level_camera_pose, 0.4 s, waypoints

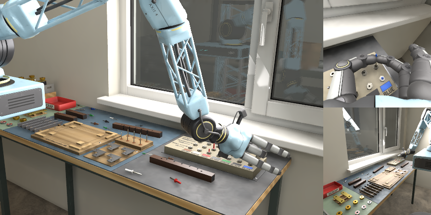R 338 443 1045, 81 45 38, 42 0 -91, 0, tips 0 -13 158, 30 94 177, 0 7 160, -30 94 176. Camera 509, 1 27 96, 100 -2 0
R585611511581545538542500409000t500500500i500500500m500500500r500500500

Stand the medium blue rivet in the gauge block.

R582611510581545538542500409000t500504498m500492495
